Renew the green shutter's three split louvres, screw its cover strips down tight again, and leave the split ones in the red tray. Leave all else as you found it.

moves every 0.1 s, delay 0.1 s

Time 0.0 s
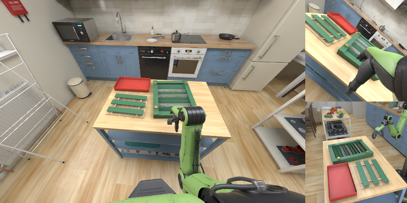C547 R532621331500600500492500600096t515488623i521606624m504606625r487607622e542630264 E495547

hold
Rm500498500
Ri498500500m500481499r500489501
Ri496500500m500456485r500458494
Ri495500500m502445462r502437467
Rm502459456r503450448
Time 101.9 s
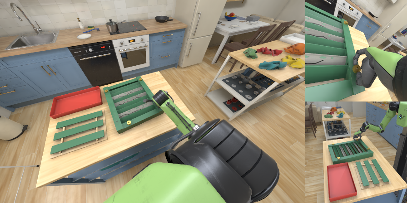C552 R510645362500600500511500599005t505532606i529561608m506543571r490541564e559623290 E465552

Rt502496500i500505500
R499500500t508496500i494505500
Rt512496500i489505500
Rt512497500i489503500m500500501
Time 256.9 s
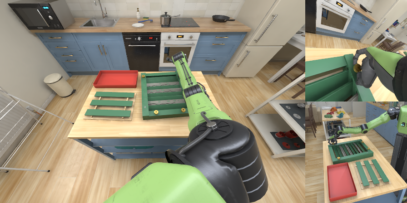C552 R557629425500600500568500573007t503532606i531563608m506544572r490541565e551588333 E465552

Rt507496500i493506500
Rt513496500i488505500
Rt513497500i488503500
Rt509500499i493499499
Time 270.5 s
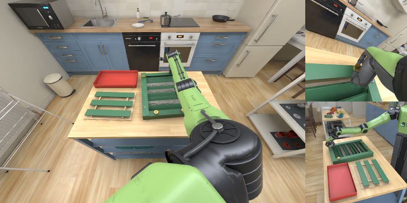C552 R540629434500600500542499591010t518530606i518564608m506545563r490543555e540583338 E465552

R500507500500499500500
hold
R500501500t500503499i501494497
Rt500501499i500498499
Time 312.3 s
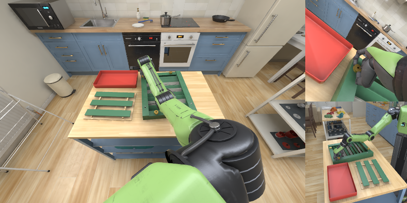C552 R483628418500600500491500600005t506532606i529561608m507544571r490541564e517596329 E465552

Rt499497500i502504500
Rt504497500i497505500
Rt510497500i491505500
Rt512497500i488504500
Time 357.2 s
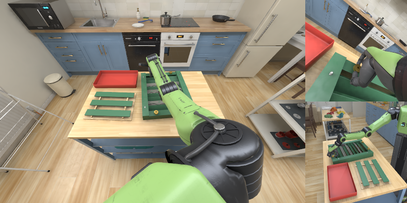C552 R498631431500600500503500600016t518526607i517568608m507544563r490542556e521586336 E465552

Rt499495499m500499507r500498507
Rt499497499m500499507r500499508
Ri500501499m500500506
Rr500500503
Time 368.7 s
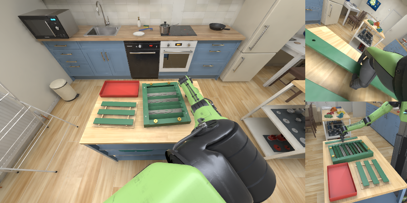C552 R584666396502600500600498510022t517521606i517571608m507544563r490542556e560601321 E465552

R500512501
R500506500500500501500
R499504499
R499502499
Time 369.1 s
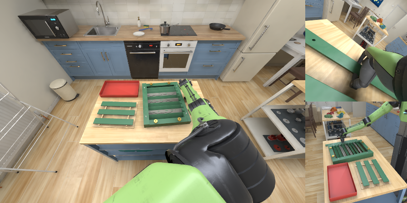C552 R584672396499600500600501510022t517521606i517571608m507544563r490542556e558601322 E465552

R500501500500500500500t501504499i501495499r500501500
Rt500502500i500498500r500501500
Rt500499500i500501500r500499500
Rt499498500i499502500r500499500
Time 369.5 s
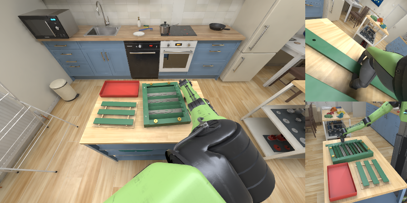C552 R584672396498600500600501510022t517521607i517572608m507544563r490543556e559601322 E465552

Rt499497500i500503500
Rt499496500i500504500
Rt499496500i499506500m500499505r500499504
Rt500498500m500500506r500499505
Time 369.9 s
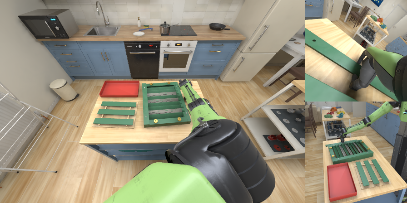C552 R584672396499600500600501510028t516517607i517575608m507544563r490542556e559601322 E465552

Ri499504500m500500507r500500506
Rm500500506r500499506
Rm500499505
hold
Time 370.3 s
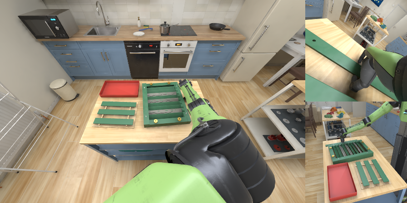C552 R584672396499600500600501510031t516516607i516580607m507544572r490541564e559601322 E465552

Rr500500501
Ri500499500
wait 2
R499496500e500496500
R499489500i500499501e500489500
R499480500e500482500
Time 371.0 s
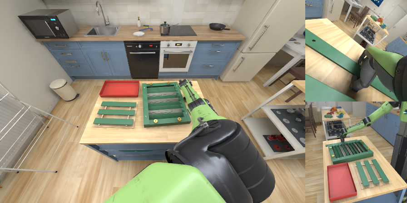C552 R584672396499600500600501510030t516516607i516579607m507543574r490540566e558600322 E465552

R500474499i500499500e501478500
R500472499e502477499
R500473499e501477500
R500476500e500477500
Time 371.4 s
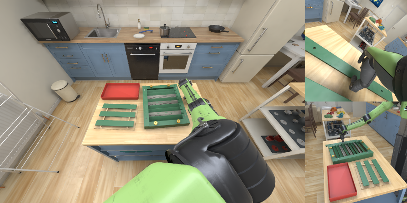C552 R583670396499600500600501510030t516516607i516578608m507543574r490540566e559599322 E465552

R500477500e500477500
R500477500e500477500
R500478499e500477500
R500483499e498478501
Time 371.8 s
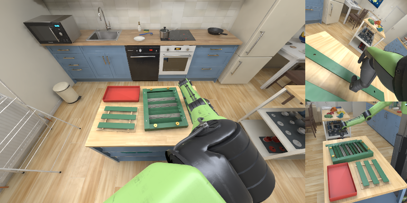C552 R584671396499600500600501510030t516516607i516578608m507543574r490540566e559599322 E465552

R500491499e498487500
hold
hold
hold
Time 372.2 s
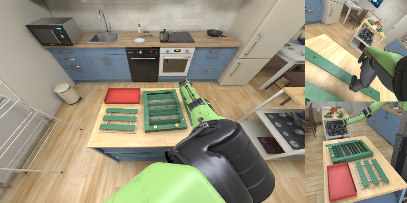C552 R584672396499600500600501510030t516516607i516578608m507543574r490540566e558601322 E465552

hold
R494500495500503500500
R487501488500507500500
R480504481499512500500
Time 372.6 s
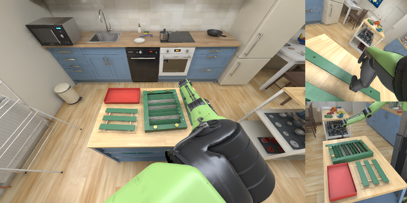C552 R582672395499600500600501507030t516516607i516578608m507543574r490540566e558602321 E465552

R477505477499515499500
R474506474499516499500
R474506473500516499500
R474507473500516498500
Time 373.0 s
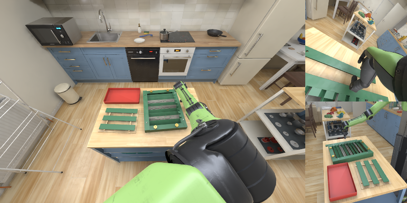C552 R573674385500600499599500486030t516516607i516578608m507543574r490540566e556607317 E465552

R475506475500516498500
R478505478499513499500
R482504483499510499500
R490502491500506499500
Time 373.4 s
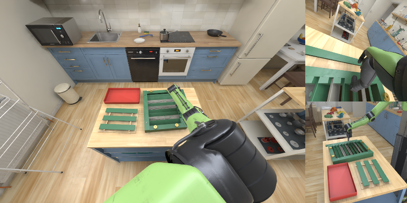C552 R563677375502600499594498466030t516516607i516578608m507543574r490540566e552611314 E465552

hold
R500500500
hold
hold
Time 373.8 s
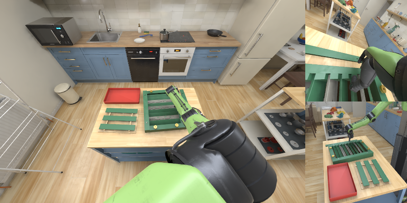C552 R561677374503600500593497462030t516516607i516578608m507543574r490540566e551612313 E465552

hold
R499500500
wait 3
B500500504
B500500514
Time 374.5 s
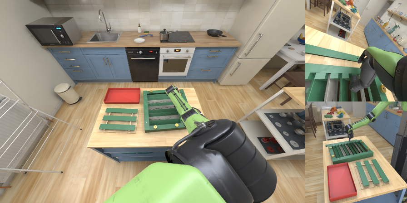C552 R561677374503600500593497463030t516516607i516578608m507543574r490540566e551612313 E465552

B500500530
R498499500 B500500545
B500500558
R498500500500500500500 B500500567
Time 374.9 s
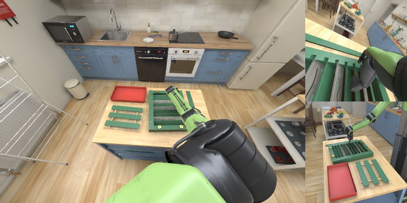C552 R561677374502600500593498463030t516516607i516578608m507543574r490540566e551612313 E465552

R499500500 B500500573
B500500575
B500500572
B500500566
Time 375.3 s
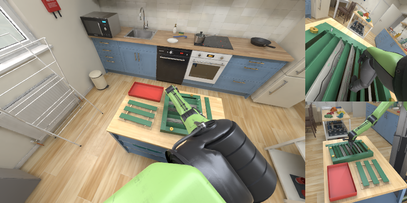C552 R561677374502600500593498463030t516516607i516578608m507543574r490540566e551612313 E465552

B500500556
B500500544
B500500529
R501500500 B500500514
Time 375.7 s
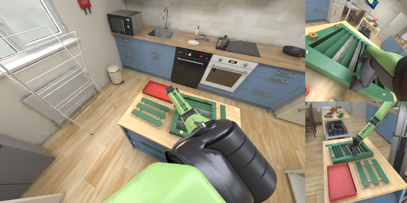C552 R561677374502600500593498463030t516516607i516578608m507543574r490540566e551612313 E465552

R502500500
hold
hold
hold
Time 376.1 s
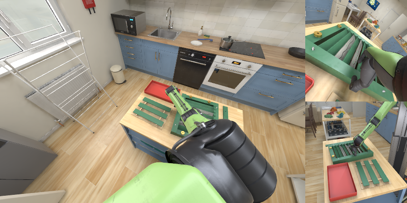C552 R561677374503600500593497463030t516516607i516578608m507543574r490540566e551612313 E465552

hold
R498507500500500501500
R497513500501499502500
R497516500501499502500
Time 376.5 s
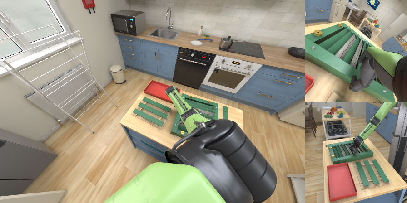C552 R561680374501600500593499463030t516516607i516578608m507543574r490540566e550612314 E465552

R499514500501500502500
R499511500
R500509500500500501500
R500507500500500501500
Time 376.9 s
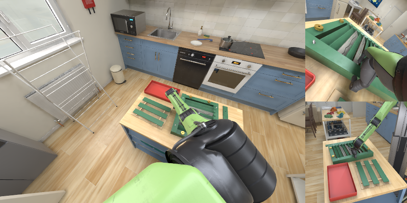C552 R560685374499600501593501463030t516516607i516578608m507543574r490540566e548612314 E465552

R500505500
hold
hold
Rt500503499i500496500
Rt500505499i500495500
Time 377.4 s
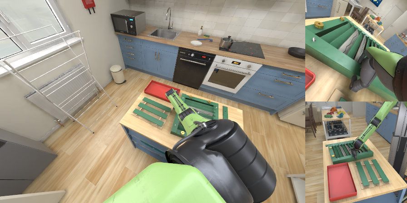C552 R560686374498600501593502463030t516516607i516578608m507543574r490540566e548612314 E465552

Ri501495500
Rt501504500i501495500
Ri500499500
Rt500499500i500499499
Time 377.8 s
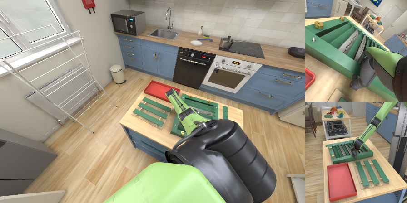C552 R560686374498600501593502463023t516520606i517573607m507543574r490540566e548612314 E465552

Rt500502499i501496498m500500498r500500498
Rt500505499i501494498m500500497r500500497
Rm500500497
Rt501506499i501493499m500500497r500500497
R499500500m500500497r500500497
Rm500500497
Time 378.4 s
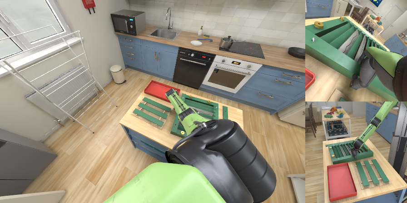C552 R560686374498600501593502463022t516521606i517571607m507543570r490540562e548612314 E465552

Rm500500497r500500497
hold
Rm500500497r500501497
R499500500
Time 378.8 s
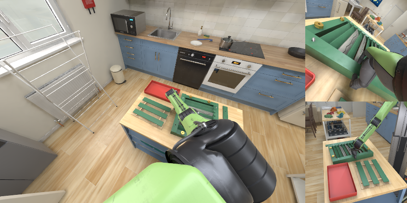C552 R560686374498600501593502463021t517521606i517572608m507543566r490540559e548612314 E465552

R499498500
R499496500m500501498r500501499
R500495500500500499500
R500493500
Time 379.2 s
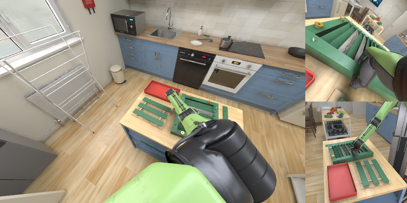C552 R560685374499600500593501463022t517521606i517572608m507544564r490542557e548612314 E465552

R500491500500500499500t500506498i501493497m500501499r500501499
R500489500499500499500
R500487499499500499500
R500489499
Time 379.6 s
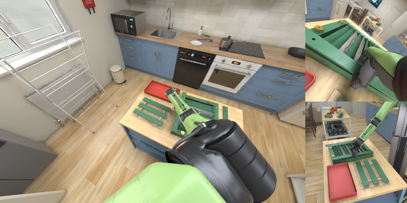C552 R560682374500600500593500463022t517521606i517571608m507545562r490543556e550612314 E465552

R500494500500500499500
hold
hold
hold
R500495500
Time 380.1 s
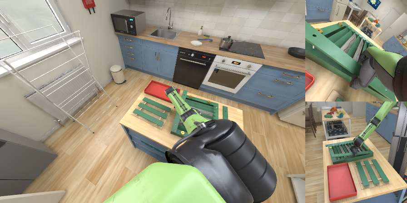C552 R560680374501600500593499463022t517522606i517571608m507545562r490543556e550612313 E465552

R500491499500500499500
R500490498499500499500
R500491498499500499500
R499491498499500499500
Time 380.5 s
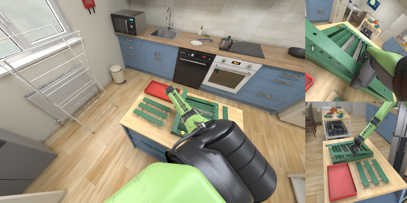C552 R560676373503600499593497463022t517522606i517571608m507545562r490543556e552612313 E465552

R499491498
R499490498499500499500
R499490498
R499491498500500499500
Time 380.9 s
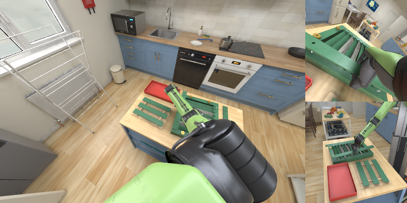C552 R560672372504600498593495463022t517522606i517572608m507545562r490543556e553612312 E465552

R499492498500500499500
R500494498
hold
hold
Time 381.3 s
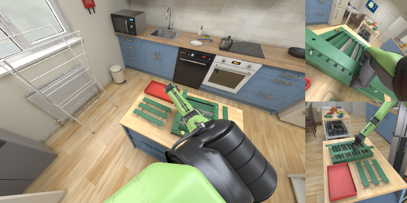C552 R560670372505600498593495463022t517522606i517571608m507545562r490543556e554612312 E465552

hold
R505496506500497500500
R511492513500493501500
R519487520500489501500
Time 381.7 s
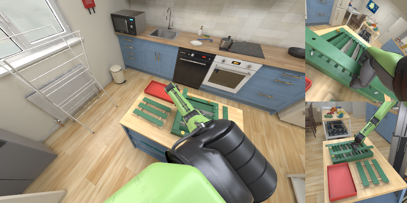C552 R562668374505600498594495468022t517522606i517571608m507545562r490543556e555611313 E465552

R523484525500486500500
R527481529501484500500
R527480530501483500500
R527480530500483499500
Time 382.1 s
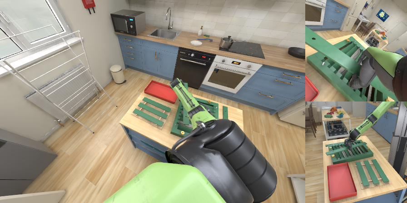C552 R573661386505600500599495489022t517522606i517571608m507545562r490543556e561606316 E465552

R525481528500484499500
R522484524500487499500
R516488518501490499500
R509493509501494499500
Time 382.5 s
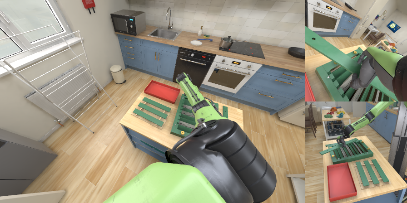C552 R582655396506600500599494508022t517522606i517571608m507545562r490543556e564600320 E465552

R503496503
hold
hold
hold
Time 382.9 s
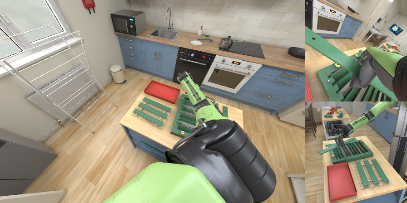C552 R583654397507600501599493510022t517522606i517571608m507545562r490543556e565600320 E465552

B500500492
B500500479
R501500499 B500500462
R502500499 B500500448
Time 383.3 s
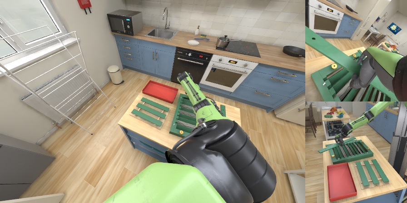C552 R583654397507600501599493510022t517522606i517571608m507545562r490543555e565600320 E465552

B500500437
B500500429
R500499499 B500500425
R500499499 B500500426
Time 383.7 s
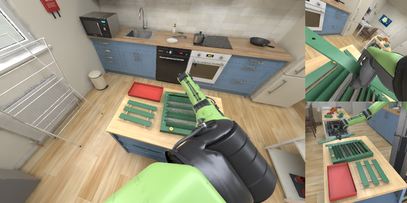C552 R583654397507600501599493510022t517522606i517571608m507545562r490543555e565600320 E465552

B500500430
B500500437
B500500448
R499499500500500500500 B500500462
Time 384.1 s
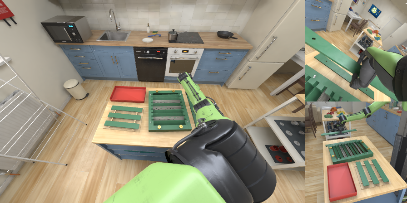C552 R583654397507600501599493510022t517522606i517571608m507545562r490543555e565600320 E465552

R498499500 B500500478
hold
R497499500
hold
